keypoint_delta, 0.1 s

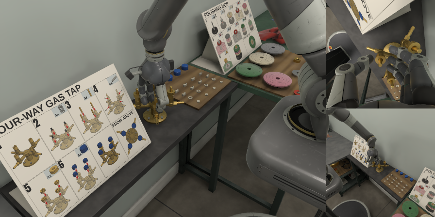R -28 614 836, 0 100 0, -41 0 91, 39, tips 0 -32 176, 30 30 178, 0 30 178, -30 30 178. Base. Camera 727, 0 61 79, 100 0 0

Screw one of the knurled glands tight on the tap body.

R499500500504499497497499503t500500500i500500500m500500500r500500500 B500500500
